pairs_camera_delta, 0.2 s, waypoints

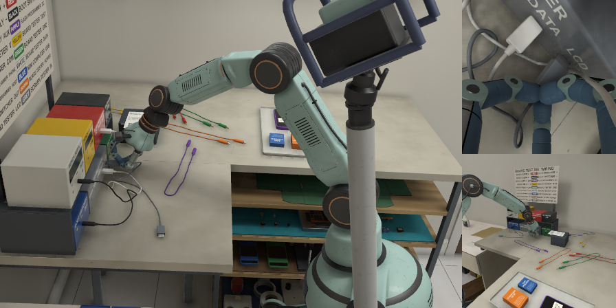R -325 28 1502, -59 70 40, -27 -64 72, 0, tips 0 -6 133, 7 4 131, -7 8 134. Base. Camera 1683, 6 -86 -51

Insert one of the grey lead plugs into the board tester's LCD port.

position x=+2 y=+1 z=+0 rotation rx=+0.0 ry=-0.1 rz=+0.1 grip=-1 thumb thumb_x=+0 thumb_y=+12 thumb_z=-9 index index_x=-11 index_y=-7 index_z=-9 middle middle_x=+14 middle_y=-12 middle_z=-14 | base forward=+0 left=+0 turn_left=+0.0
